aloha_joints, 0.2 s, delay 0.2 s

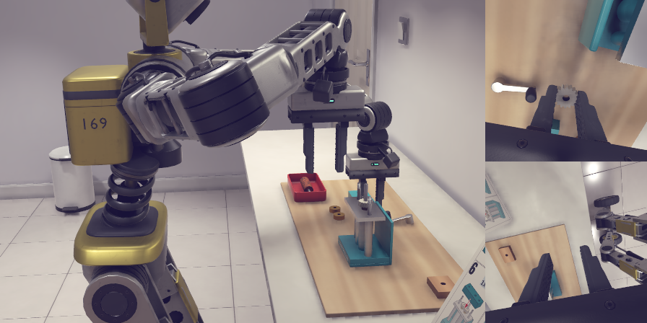R joints 120 70 -97 128 -69 100 -30, 317 -263 292, 0 0 -100, -100 1 0, 36. L joints 86 25 -105 81 89 -73 -34, 497 114 69, 0 0 -100, -100 1 0, 24. Torso joints 433. Base. Camera 140 -1178 581, 5 96 -29, 100 -6 -3
[1.507, 0.437, -1.838, 1.407, 1.556, -1.271, -0.595, 0.22, 2.087, 1.222, -1.695, 2.230, -1.205, 1.750, -0.531, 0.33, 0.433, 0.000, 0.000, 0.000]

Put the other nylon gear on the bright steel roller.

[1.667, 0.394, -1.747, 1.500, 1.669, -1.440, -0.484, 0.01, 2.092, 1.220, -1.692, 2.227, -1.199, 1.755, -0.531, 0.33, 0.430, 0.000, 0.000, 0.000]
